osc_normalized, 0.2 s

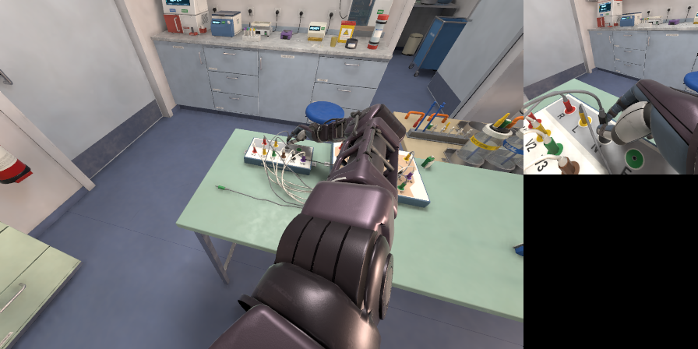R 350 -664 919, 59 42 -69, 62 -78 5, 2, tips 15 29 105, 13 48 106, 6 38 52, -8 36 47, -18 35 42. Base. Head -56 48. Camera 93 -70 1413, 37 -56 -74, -83 -55 0

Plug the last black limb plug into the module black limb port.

[0.001, -0.001, -0.038, 0.000, 0.000, 0.000, 1.00, 0.000, 0.000, 0.000, 0.000, 0.000, 0.000, 0.000, 0.000, 0.000, 0.000, 0.000, 0.000, 0.000, 0.000, 0.000, 0.000, 0.000, 0.000, 0.000, 0.000]
